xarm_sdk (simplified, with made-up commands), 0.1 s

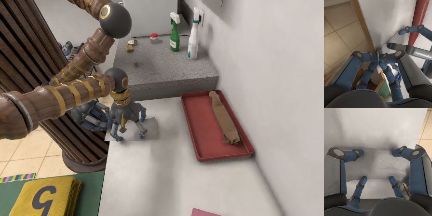R 534 -117 839, -1 0 -100, -94 34 1, 115, tips 0 -67 179, 67 0 178, 0 68 179, -67 0 179. L 409 -130 832, 76 6 -64, 39 74 54, 6, tips 0 15 174, 12 0 172, 2 -10 172, -12 3 172. Base. Camera 834 -444 1419, -26 62 -74, 94 33 -5
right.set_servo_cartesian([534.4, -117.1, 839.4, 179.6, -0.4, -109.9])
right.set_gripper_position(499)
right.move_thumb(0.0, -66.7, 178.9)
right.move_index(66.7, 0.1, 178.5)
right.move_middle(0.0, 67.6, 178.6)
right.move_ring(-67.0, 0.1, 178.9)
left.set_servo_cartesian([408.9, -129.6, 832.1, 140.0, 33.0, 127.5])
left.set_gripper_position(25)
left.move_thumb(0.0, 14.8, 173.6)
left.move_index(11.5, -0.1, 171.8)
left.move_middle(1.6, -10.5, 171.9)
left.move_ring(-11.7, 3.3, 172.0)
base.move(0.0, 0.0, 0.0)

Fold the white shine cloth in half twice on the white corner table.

right.set_servo_cartesian([534.6, -117.3, 837.7, 179.8, -0.8, -110.0])
right.set_gripper_position(486)
right.move_thumb(0.0, -66.3, 179.2)
right.move_index(66.8, 0.1, 178.3)
right.move_middle(0.0, 65.6, 179.4)
right.move_ring(-68.0, 0.1, 179.1)
left.set_servo_cartesian([408.6, -129.7, 832.2, 140.0, 33.0, 127.6])
left.set_gripper_position(0)
left.move_thumb(0.0, 2.9, 167.6)
left.move_index(-4.5, -0.4, 162.5)
left.move_middle(-0.4, 6.4, 161.8)
left.move_ring(5.4, -0.4, 162.7)
